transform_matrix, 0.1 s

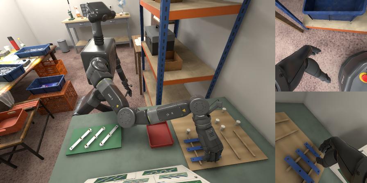R 550 -602 911, 0 1 -100, 36 -93 -1, 25, tips 15 27 124, 21 67 125, 4 67 126, -12 68 121, -27 69 109. L 103 400 347, -26 -48 -84, -57 -62 54, 96, tips 15 12 123, 21 -106 124, 4 -106 125, -13 -107 122, -28 -104 102. Base. Camera 280 -843 1472, -3 76 -65, 100 -2 -6
right matrix: 0.935 0.355 -0.001 0.550 0.355 -0.935 0.009 -0.602 0.002 -0.009 -1.000 0.911; gripper: 0.025; thumb: 0.015 0.027 0.124; index: 0.021 0.067 0.125; middle: 0.004 0.067 0.126; ring: -0.012 0.068 0.121; little: -0.027 0.069 0.109
left matrix: 0.778 -0.569 -0.264 0.103 -0.618 -0.624 -0.478 0.400 0.107 0.535 -0.838 0.347; gripper: 0.096; thumb: 0.015 0.012 0.123; index: 0.021 -0.106 0.124; middle: 0.004 -0.106 0.125; ring: -0.013 -0.107 0.122; little: -0.028 -0.104 0.102
base: 0.000 0.000 0.000

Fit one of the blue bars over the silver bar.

right matrix: 0.975 0.221 0.000 0.562 0.221 -0.975 0.004 -0.618 0.001 -0.004 -1.000 0.911; little: -0.027 0.068 0.109
left matrix: 0.779 -0.569 -0.264 0.103 -0.618 -0.624 -0.477 0.400 0.107 0.535 -0.838 0.347
